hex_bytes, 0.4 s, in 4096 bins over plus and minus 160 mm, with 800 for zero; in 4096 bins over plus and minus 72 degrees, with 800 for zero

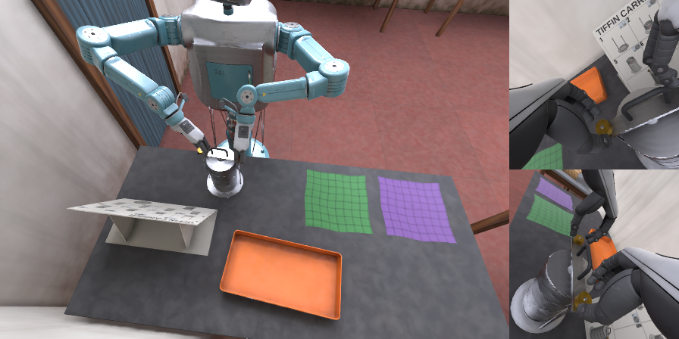R -193 721 524, 9 100 -1, 75 -8 -66, 34, tips 15 23 124, 21 71 125, 4 71 126. L -50 721 497, -11 99 3, -1 -3 100, 34, tips 15 -22 124, 21 -71 126, 4 -71 125. Base. Camera 965, 1 86 51, 100 -2 0

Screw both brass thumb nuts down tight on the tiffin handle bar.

8037E58367F7806800C757FF8637F68017A27FF8007947FF8007FE83280A7FE7F7C537FD7A87FD80084C8007FF858801800800800
